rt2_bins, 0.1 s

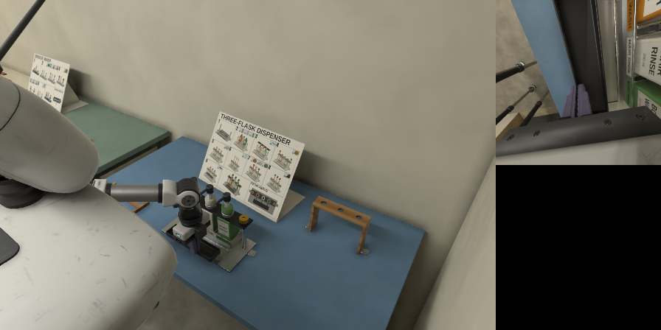R 555 144 51, -1 0 -100, 100 0 -1, 2. Base. Camera 72 -424 852, 67 49 -56, 59 -81 -1

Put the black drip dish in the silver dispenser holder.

0 130 128 127 129 125 128 255 128 128 128
